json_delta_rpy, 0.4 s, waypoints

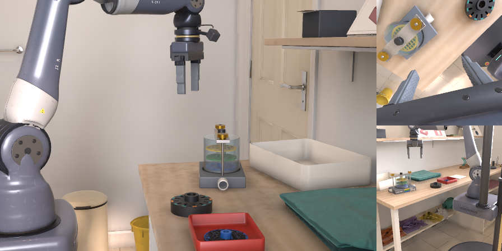R 480 191 271, 1 0 -100, -60 -80 -1, 80. Camera 162 -1097 391, 24 96 -16, 97 -24 0

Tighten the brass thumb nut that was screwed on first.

{"done": true}
